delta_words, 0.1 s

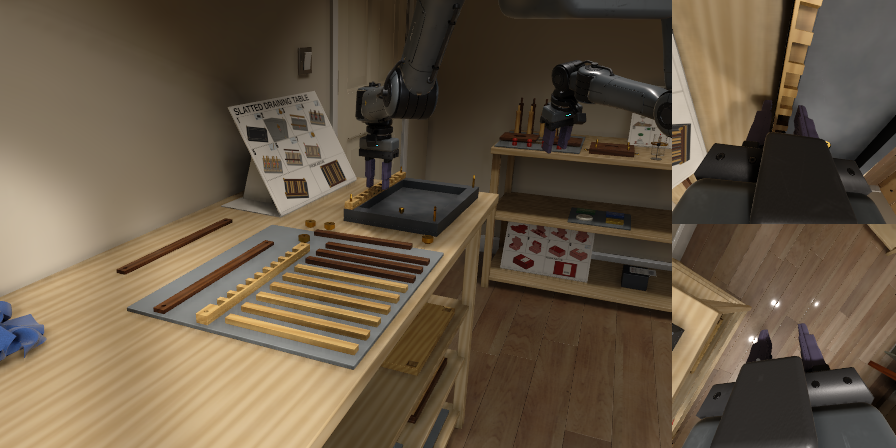R 611 325 1628, 6 94 35, 93 -18 32, 40. L 114 411 1533, 0 100 0, 89 0 -46, 34. Base. Camera 469, 0 32 95, 100 0 0

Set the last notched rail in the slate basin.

R right 0 L left 6 up 24 near 8 tipaway 0 B500500500
